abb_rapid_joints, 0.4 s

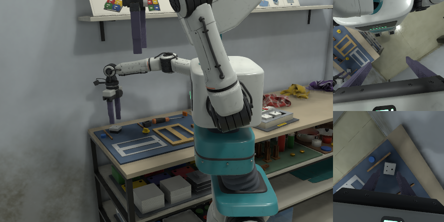R joints 95 57 -105 54 -81 83 13, 530 -530 83, 0 1 -100, -29 -96 -1, 59. L joints 162 9 -113 70 -21 109 -121, 303 37 517, 0 0 -100, 0 100 0, 128. Torso joints 392. Base. Camera 173 1052 634, 5 -95 -31, -100 -4 -4
T_ROB_R: MoveAbsJ [94.7,57.0,-104.6,53.8,-81.2,83.1,13.0], vmax, fine, tool0;
T_ROB_R: g_MoveTo 58.9;
T_ROB_L: MoveAbsJ [162.3,8.6,-112.9,70.0,-21.0,109.4,-121.5], vmax, fine, tool0;
T_ROB_L: g_MoveTo 128.0;
Set_torso [391.6];
Set_base [0.0,0.0,0.0];

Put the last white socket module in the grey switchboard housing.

T_ROB_R: MoveAbsJ [93.7,55.7,-104.5,51.1,-81.0,82.4,11.5], vmax, fine, tool0;
T_ROB_L: MoveAbsJ [162.2,8.6,-113.0,69.9,-21.0,109.5,-121.5], vmax, fine, tool0;
